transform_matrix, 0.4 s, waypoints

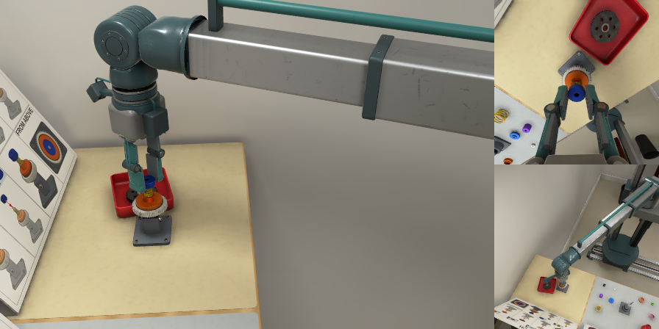R 855 -359 112, 0 0 -100, -65 -76 0, 26. Camera 733 430 634, -4 -84 -54, -100 5 -1
matrix: 0.758 -0.653 -0.002 0.855 -0.653 -0.758 -0.001 -0.359 -0.001 0.002 -1.000 0.112; gripper: 0.026

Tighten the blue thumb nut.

matrix: 0.746 -0.666 -0.002 0.855 -0.666 -0.746 -0.001 -0.359 -0.001 0.002 -1.000 0.112; gripper: 0.000
